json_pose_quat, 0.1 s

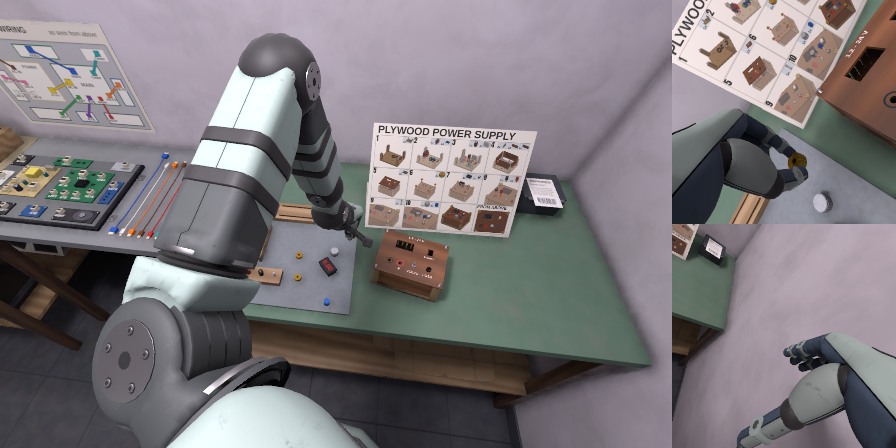R 332 -453 550, 0 0 -100, 100 0 0, 81, tips 13 -10 103, 18 89 104, 3 90 105, -11 90 102. L 482 350 118, -1 0 -100, -95 -30 1, 5, tips 13 -26 104, 14 -51 106, 5 -38 53, -9 -36 47. Base. Head 43 52. Camera 109 52 764, 45 42 -79, 69 -73 0
{"right": {"position": [0.332, -0.453, 0.550], "rotation": [0.001, -0.707, -0.707, 0.001], "gripper": 0.081, "thumb": [0.013, -0.010, 0.103], "index": [0.018, 0.089, 0.104], "middle": [0.003, 0.090, 0.105], "ring": [-0.011, 0.090, 0.102]}, "left": {"position": [0.482, 0.350, 0.118], "rotation": [0.005, 0.807, -0.590, -0.003], "gripper": 0.005, "thumb": [0.013, -0.026, 0.104], "index": [0.014, -0.051, 0.106], "middle": [0.005, -0.038, 0.053], "ring": [-0.009, -0.036, 0.047]}, "base": [0.000, 0.000, 0.000], "head": [0.757, 0.906]}

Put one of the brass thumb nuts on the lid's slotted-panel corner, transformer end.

{"right": {"position": [0.332, -0.453, 0.549], "rotation": [0.001, -0.707, -0.707, 0.000]}, "left": {"position": [0.525, 0.329, 0.119], "rotation": [0.002, 0.887, -0.462, -0.002], "gripper": 0.000, "thumb": [0.014, -0.036, 0.101], "index": [0.015, -0.040, 0.102], "middle": [0.005, -0.037, 0.053], "ring": [-0.009, -0.035, 0.048]}}
